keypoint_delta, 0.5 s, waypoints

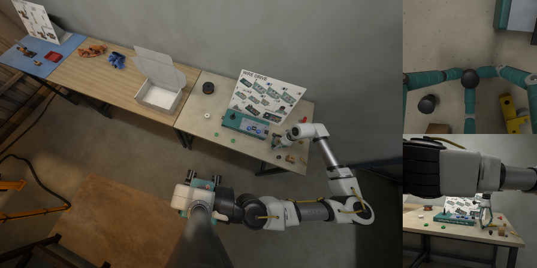R 502 931 259, 0 100 0, 73 0 68, 20, tips 0 -17 198, 15 8 199, -14 8 199. Base. Camera 956, -1 93 36, 100 1 0

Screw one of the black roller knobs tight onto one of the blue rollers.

R474427520513499508487499493t500514495i479488491m521489491 B500500500
